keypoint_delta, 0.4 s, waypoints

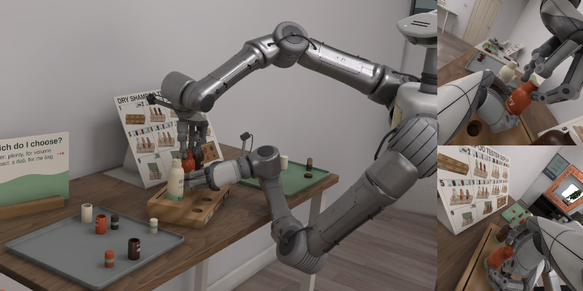R -49 497 1593, 0 100 0, 43 0 90, 34, tips 14 25 134, 26 76 135, 7 75 134, -11 45 64. L -45 570 1589, -83 38 41, 44 0 90, 37, tips 14 -23 134, 25 -76 135, 7 -76 135, -11 -46 60. Base. Camera 1497, 2 28 96, 100 -7 0

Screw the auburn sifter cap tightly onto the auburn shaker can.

R501500501533500492469499510t500499501i500501500m500501501r500499506 L500500500493500486507500513t504471492i498515496m500515495r500500501 B500500500
